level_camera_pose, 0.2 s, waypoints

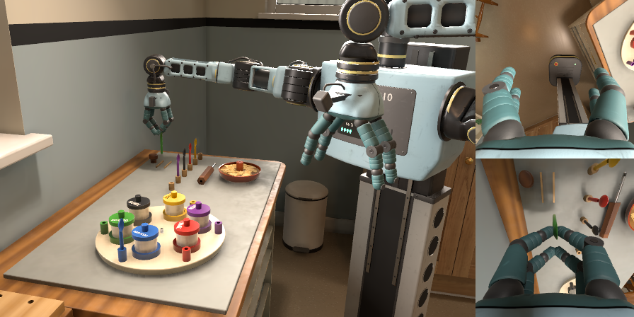R -264 393 1412, 1 100 0, 98 -1 -21, 0, tips 19 -7 130, 19 9 131, -19 5 130, -19 -5 130. L 176 226 626, 0 100 0, -67 0 74, 112, tips 19 66 131, 19 -66 131, -19 -66 131, -19 66 131. Base. Camera 561, 1 33 94, 100 -2 0
R434598603501600500598499479000t500500500i500500500m500500500r500500500 L544557407500600500433500574112t500500500i500500500m500500500r500500500 B500500500

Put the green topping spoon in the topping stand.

R424598588500600500598500479000t500511495i500482491m500484491r500516491
